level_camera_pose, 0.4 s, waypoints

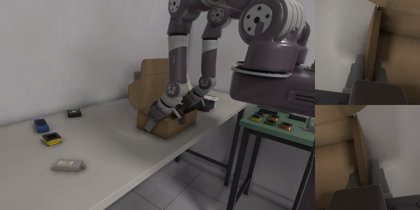R 143 348 982, -43 84 34, 63 0 78, 18. L -5 352 789, -39 86 33, 63 -1 78, 18. Base. Camera 379, 2 30 95, 100 -7 0
R536587495457584534563500578018 L499588447461586533563499578018 B500500500

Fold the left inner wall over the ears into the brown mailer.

R539576494456583535563501578030 L499576446457583535563500578030
